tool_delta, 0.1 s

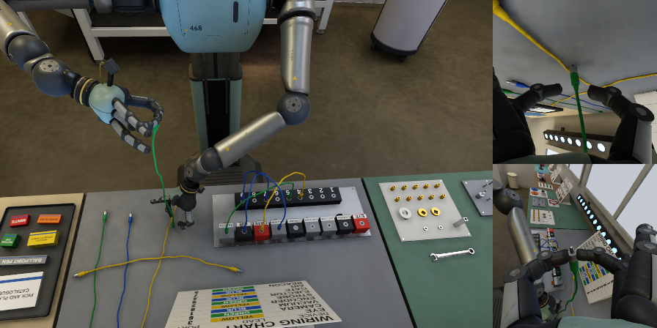R -164 502 448, 93 26 -25, -15 -33 -93, 6, tips 0 -15 128, 23 86 142, 0 8 130, -23 78 145. L -202 1001 430, -37 85 -38, 71 0 -70, 32, tips 0 26 129, 23 -102 129, 0 -24 131, -23 -103 129. Base. Camera 1049, 4 83 56, 100 -5 0

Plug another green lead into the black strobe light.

R500500500500500500494t500515491i500501500m500475479r500500500 L500499514503496486501t500500500i500499500m500500500r500500500 B500500500
